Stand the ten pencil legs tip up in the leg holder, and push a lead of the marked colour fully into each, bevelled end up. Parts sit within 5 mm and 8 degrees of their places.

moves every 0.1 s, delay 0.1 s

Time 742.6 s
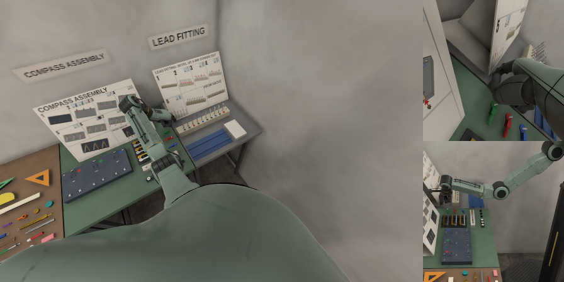C556 R428674393498600491580507559000t541593613i537632645m507548577r487545571e456628307 E514556

hold
R500502500
R500502500
R500502500
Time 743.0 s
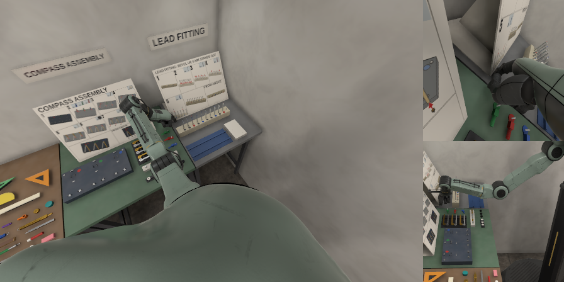C556 R428675394498600492580507559000t541593613i537632645m507548577r487545571e456628308 E514556

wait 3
R500501500
hold
R501501499i501499500
R501501498
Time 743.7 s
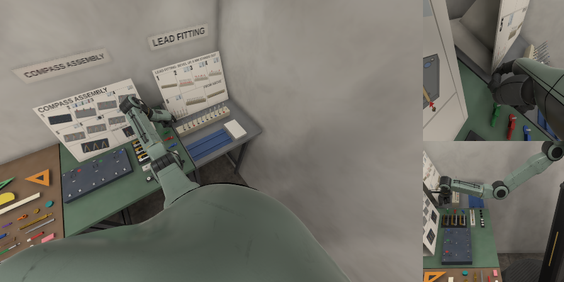C556 R428675394498600492581506559000t541593613i537632645m507548577r487545571e456628307 E514556

R501501498
R501501498i500499500
hold
R501501499
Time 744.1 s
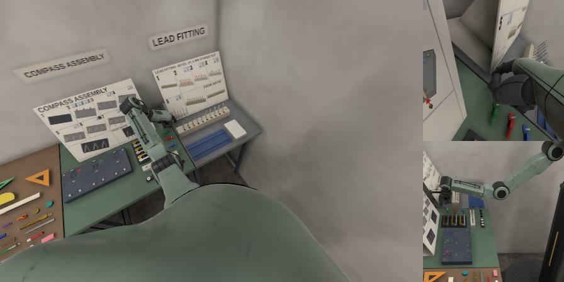C556 R428675393498600492580506559000t541593613i538632645m507548577r487545571e457629307 E514556

R501500498
R502500498
Ri499500500
R501500499
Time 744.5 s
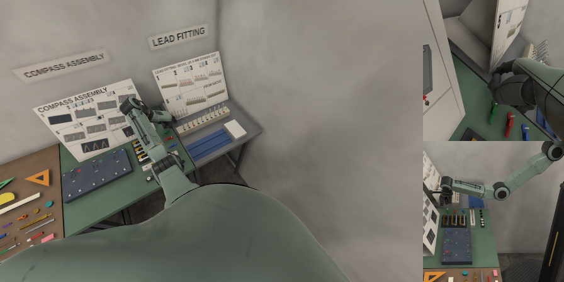C556 R429675392498600492580507559000t541593613i538631645m507548577r487545571e457630306 E514556

hold
hold
hold
R500498499
R501495499
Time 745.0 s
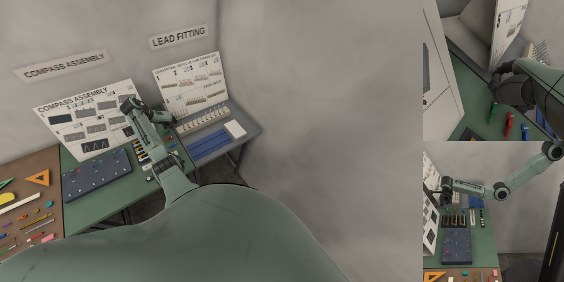C556 R429675392498600492580507559000t541593613i537631645m507548577r487545571e457630306 E514556

R502492498
R502491497
R501495498
hold
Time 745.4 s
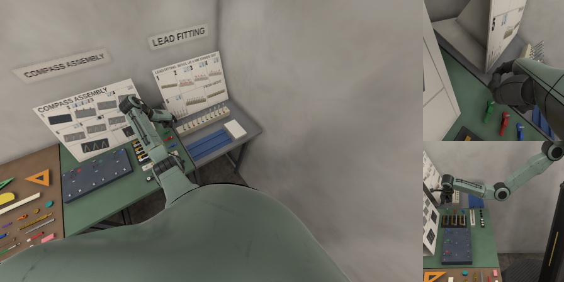C556 R430672391497600492580507559000t541593613i537631645m507548577r487545571e458630305 E514556

hold
hold
R498502503
R496504506
R496505507
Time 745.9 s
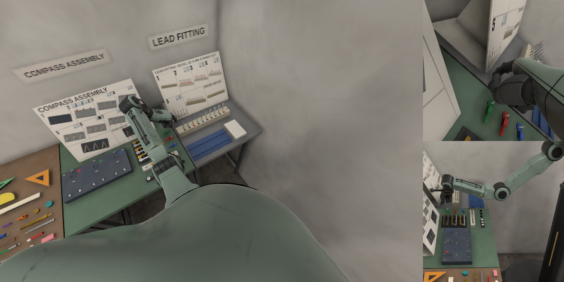C556 R429673392498600492580507559000t541593613i537631645m507548577r487545571e457630306 E514556

R497504506
R498503503
R499503501
R500503500
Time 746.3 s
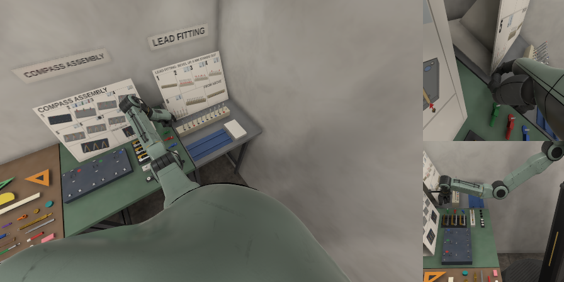C556 R428675394498600491581507559000t541593613i537631645m507548577r487545571e456628308 E514556

R500503500i501500500
R500503499
R501502498
hold
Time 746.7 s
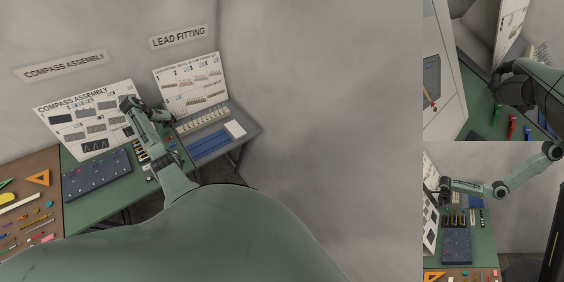C556 R428675394498600492581506559000t541593613i537632645m507548577r487545571e456628308 E514556

R501501498i500500501
R501501498
R502501498
R502499499i499500500
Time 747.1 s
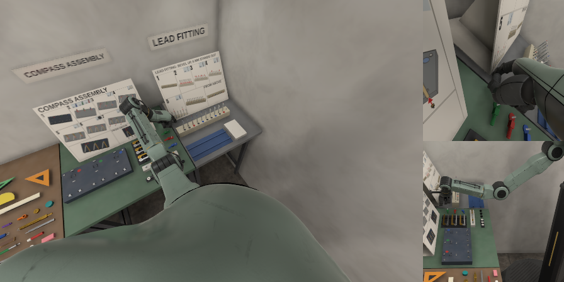C556 R428675393498600492580506559000t541593613i538632645m507548577r487545571e456629307 E514556

R501497500
R499497502i500501499
R498498503i501500500
R498500503i500499500
